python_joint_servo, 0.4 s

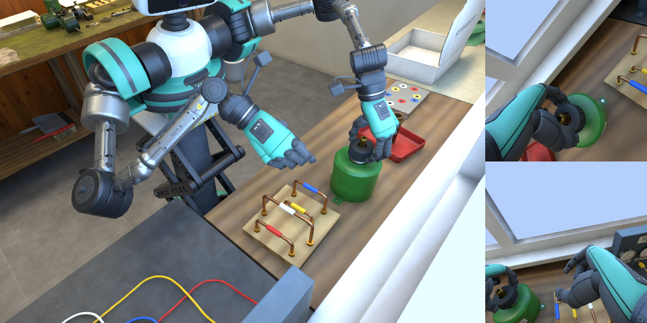R joints 64 40 -40 125 41 -85 99, 532 -58 1096, 29 64 -71, 91 -41 0, 17, tips 15 24 124, 15 70 125, 6 44 74, -10 40 66, -21 39 59. L joints 119 38 -110 89 93 -67 38, 573 135 999, -25 7 -97, -94 21 25, 53, tips 13 -12 124, 24 -80 125, 5 -79 125, -10 -43 56, -22 -42 51. Torso joints 237. Base. Camera 796 -479 1544, -53 49 -69, 71 70 -6
right.servo_j([1.110, 0.706, -0.704, 2.176, 0.709, -1.475, 1.725])
right.gripper.move(0.017)
right.move_thumb(0.015, 0.024, 0.124)
right.move_index(0.015, 0.070, 0.125)
right.move_middle(0.006, 0.044, 0.074)
right.move_ring(-0.010, 0.040, 0.066)
right.move_little(-0.021, 0.039, 0.059)
left.servo_j([2.080, 0.663, -1.913, 1.551, 1.624, -1.168, 0.657])
left.gripper.move(0.053)
left.move_thumb(0.013, -0.012, 0.124)
left.move_index(0.024, -0.080, 0.125)
left.move_middle(0.005, -0.079, 0.125)
left.move_ring(-0.010, -0.043, 0.056)
left.move_little(-0.022, -0.042, 0.051)
torso.move(0.237)
base.move(0.000, 0.000, 0.000)

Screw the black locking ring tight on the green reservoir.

right.servo_j([1.107, 0.709, -0.701, 2.179, 0.710, -1.474, 1.725])
right.move_index(0.015, 0.069, 0.125)
right.move_middle(0.006, 0.043, 0.074)
right.move_ring(-0.010, 0.040, 0.065)
left.servo_j([1.936, 0.640, -1.744, 1.360, 1.916, -1.230, -0.450])
left.gripper.move(0.038)
left.move_thumb(0.017, -0.039, 0.119)
left.move_index(0.023, -0.067, 0.123)
left.move_middle(0.006, -0.064, 0.121)
left.move_ring(-0.011, -0.044, 0.055)
left.move_little(-0.022, -0.042, 0.050)
